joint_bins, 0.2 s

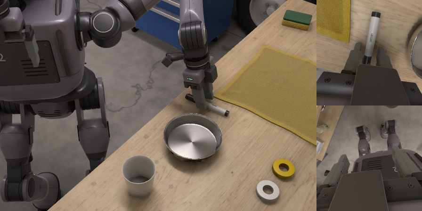R joints 141 -1 -88 80 140 -98 85, 274 54 237, 0 0 -100, 0 -100 0, 94. L joints 55 130 -57 131 -84 72 -117, 229 523 24, 16 21 -97, 80 -60 0, 36. Torso joints 280. Camera 933 335 754, -69 5 -72, 8 100 0

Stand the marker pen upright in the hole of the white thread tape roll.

128 128 128 128 128 128 128 255 127 127 124 129 124 124 130 98 128
